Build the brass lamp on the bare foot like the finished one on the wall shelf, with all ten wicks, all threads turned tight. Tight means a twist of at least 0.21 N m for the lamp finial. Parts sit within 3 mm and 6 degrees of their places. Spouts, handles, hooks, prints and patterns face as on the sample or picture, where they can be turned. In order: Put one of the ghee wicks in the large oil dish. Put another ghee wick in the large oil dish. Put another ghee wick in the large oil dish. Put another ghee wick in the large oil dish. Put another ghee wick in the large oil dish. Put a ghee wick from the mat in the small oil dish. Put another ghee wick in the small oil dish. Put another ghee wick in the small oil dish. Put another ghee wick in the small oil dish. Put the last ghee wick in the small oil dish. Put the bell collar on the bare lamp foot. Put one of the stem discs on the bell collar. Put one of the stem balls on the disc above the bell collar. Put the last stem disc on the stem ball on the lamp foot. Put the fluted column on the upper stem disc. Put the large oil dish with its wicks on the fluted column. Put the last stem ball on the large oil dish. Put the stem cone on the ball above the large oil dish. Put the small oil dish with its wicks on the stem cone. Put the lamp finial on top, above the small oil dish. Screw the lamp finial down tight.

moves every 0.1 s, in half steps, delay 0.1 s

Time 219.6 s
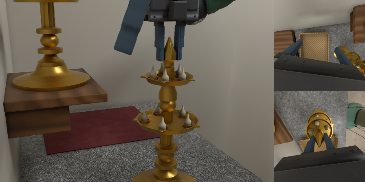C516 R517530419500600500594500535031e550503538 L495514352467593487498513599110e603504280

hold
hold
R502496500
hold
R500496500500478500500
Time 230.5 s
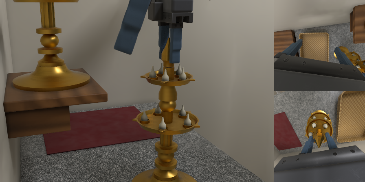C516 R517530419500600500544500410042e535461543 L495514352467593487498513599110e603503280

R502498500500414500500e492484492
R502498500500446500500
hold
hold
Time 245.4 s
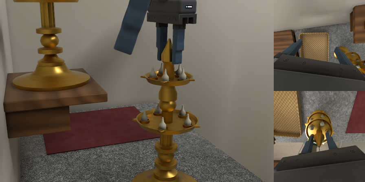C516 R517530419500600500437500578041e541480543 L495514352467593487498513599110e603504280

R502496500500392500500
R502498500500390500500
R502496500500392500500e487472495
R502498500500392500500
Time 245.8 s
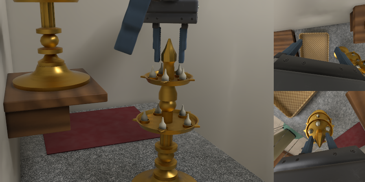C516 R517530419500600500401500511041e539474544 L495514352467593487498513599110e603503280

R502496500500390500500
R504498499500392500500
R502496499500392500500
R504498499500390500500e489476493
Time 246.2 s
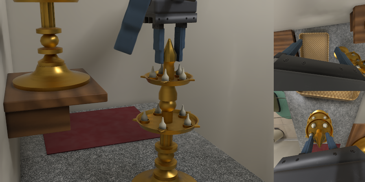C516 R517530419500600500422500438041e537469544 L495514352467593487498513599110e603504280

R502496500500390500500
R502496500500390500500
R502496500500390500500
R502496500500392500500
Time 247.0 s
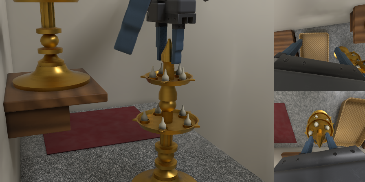C516 R516530419500600500561500421041e535459543 L495514352467593487498513599110e603504280

R504496501500468500500
hold
hold
R502496500500500500460
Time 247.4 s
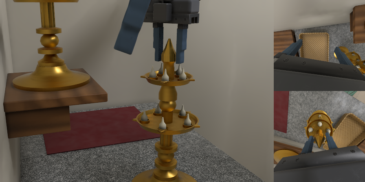C516 R517531419500600500582500443041e534458543 L495514352467593487498513599110e603504280

R502496500500500500460
R502498500500502500460
R502498499500502500464
hold
R502498499500520500500
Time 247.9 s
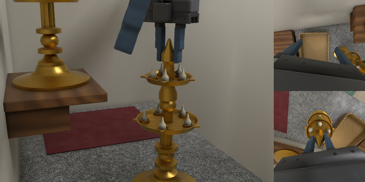C516 R517530419500600500582500443031e534458543 L495514352467593487498513599110e603504280

R502498499500552500500e499510496
R502498500500580500500
R502498500500598500500
R502498500500608500500
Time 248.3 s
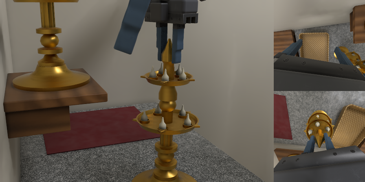C516 R517530419500600500560500420031e535459543 L495514352467593487498513599110e603503280

R502498500500612502500e502524492
R502498500500468500500
hold
hold
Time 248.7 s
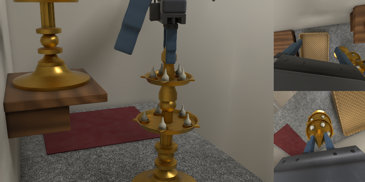C516 R517530419500600500512500401031e535462544 L495514352467593487498513599110e603504280

hold
hold
R504498501500508500500
R504498501500516500500
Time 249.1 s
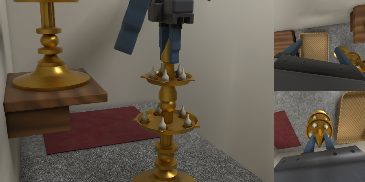C516 R517530419500600500539500408031e535461544 L495514352467593487498513599110e603504280

R502498500500526500500
R502498500500530500500
R502498500500524500500
R502498500500518500500
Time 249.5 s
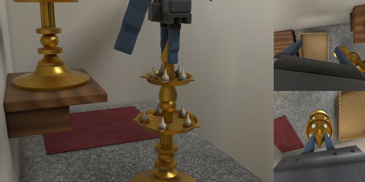C516 R517530419501600500525500403031e535462544 L495514352467593487498513599110e603504280

R502498500500514500500
R502498500500514500500
R502498500500512500500
R502498500500512500500
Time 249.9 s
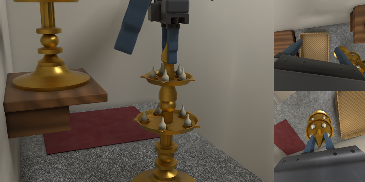C516 R517530419501600500516500401031e535463544 L495514352467593487498513599110e603504280

R502498500500512500500
R502498500500512502500
R504498501500512502500
R504498501500512500500
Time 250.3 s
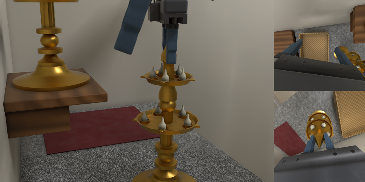C516 R517530419501600500510500400031e536463544 L495514352467593487498513599110e603504280

R504498501500510500500
R502498500500510500500
hold
hold
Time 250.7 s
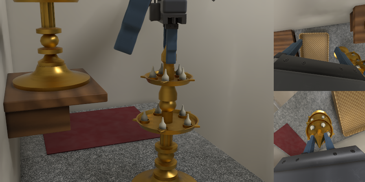C516 R517530419500600500504500400032e536463544 L495514352467593487498513599110e603504280

R501498502500502500528
hold
hold
R504496499500502500500
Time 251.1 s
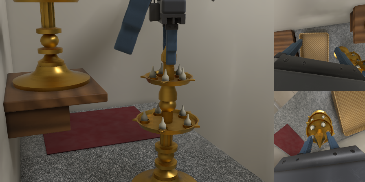C516 R517531420500600500503500400059e536464544 L495514352467593487498513599110e603504280

R504492499
R502474499
R502452500
R505424505
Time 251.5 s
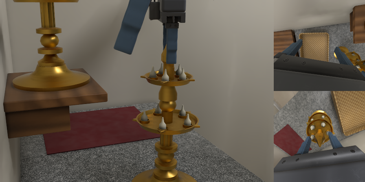C516 R517529420501600500502500400060e536463544 L495514352467593487498513599110e603504280

R510410517
R525430550e516466543
R541462585e537476573
R549486601e552488589
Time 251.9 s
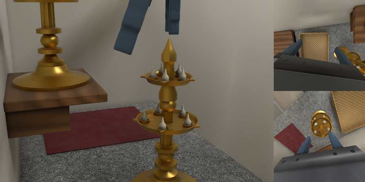C516 R519514424500600500502500400060e537456549 L495515352467593487498513599110e603504280

R550492603e558488591
R543494589e553492575
R535494573
R523498547
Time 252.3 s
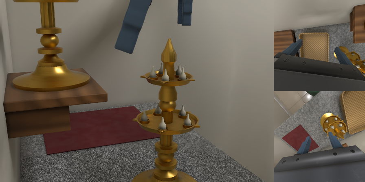C516 R528512444500600499502499400060e549452569 L495514352467593487498513599110e603504280

R515496529
R509496513
hold
hold
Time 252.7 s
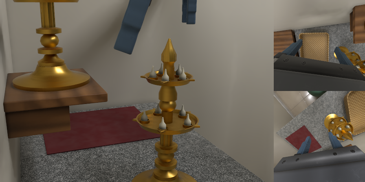C516 R531512452500600500502500400060e555451576 L495514352467593487498513599110e603503280

hold
hold
hold
R503496495
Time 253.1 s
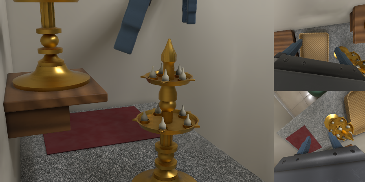C516 R531512452501600500502500400060e555451576 L495514352467593487498513599110e603503280

hold
hold
hold
hold
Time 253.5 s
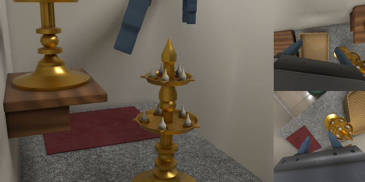C516 R531512451501600500502500400060e555451575 L495514352467593487498513599110e603503280

hold
hold
hold
hold
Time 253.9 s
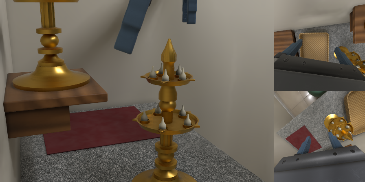C516 R531512452501600500502500400060e555451575 L495514352467593487498513599110e603503280

hold
hold
hold
hold
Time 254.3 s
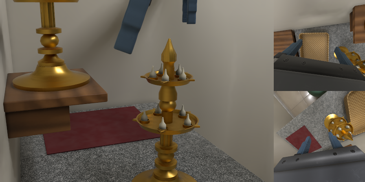C516 R531512452501600500502500400060e555451575 L495514352467593487498513599110e603503280

done
